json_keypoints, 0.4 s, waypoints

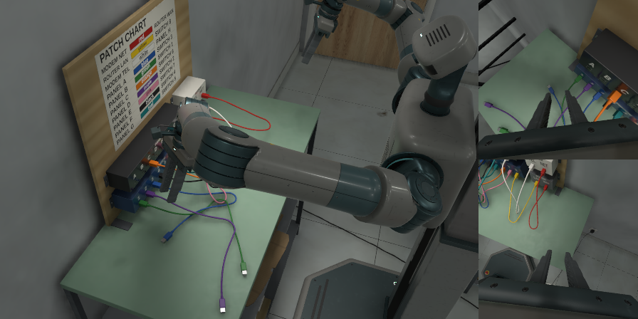R 453 -437 270, 30 8 -95, 26 -97 0, 34. L 671 233 146, 22 28 -93, 79 -61 0, 36. Base. Camera 210 977 1054, 24 -70 -67, -94 -34 2
{"right": {"points": [417.8, -446.7, 384.0, 446.3, -410.8, 269.9, 460.1, -462.9, 269.7]}, "left": {"points": [645.0, 199.0, 257.6, 693.5, 216.2, 145.7, 649.2, 250.2, 145.6]}, "base": [0.0, 0.0, 0.000]}

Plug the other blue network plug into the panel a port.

{"right": {"points": [417.8, -446.4, 384.1, 446.3, -410.4, 270.0, 460.1, -462.5, 269.8]}, "left": {"points": [650.4, 212.7, 169.6, 689.0, 255.2, 60.5, 634.5, 267.5, 60.4]}, "base": [-0.1, 0.0, 0.000]}
